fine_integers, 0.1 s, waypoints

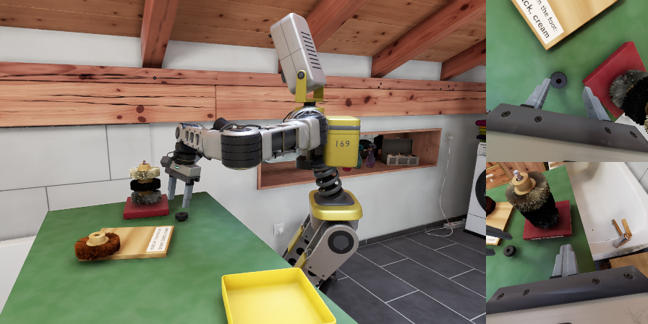R 485 46 118, 59 37 -72, 53 -85 0, 0. L 444 256 67, 18 1 -98, 84 -52 15, 62. Base. Camera 117 1124 374, 14 -97 -20, -99 -14 0
48469,4574,11802,-26263,-7468,-10682,0,44432,25619,6716,26616,15001,2486,6176,0,0,0

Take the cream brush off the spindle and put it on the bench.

48493,4579,11771,-26249,-7454,-10675,8,46463,24072,9949,27769,11232,4628,6176,-29,9,-1
